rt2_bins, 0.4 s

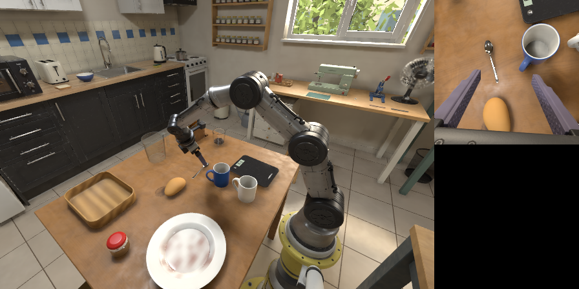R 491 -76 171, 4 -47 -88, -93 31 -21, 80. Camera 50 427 676, 47 -69 -55, -83 -56 0

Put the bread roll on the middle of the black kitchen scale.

0 158 180 102 92 151 162 0
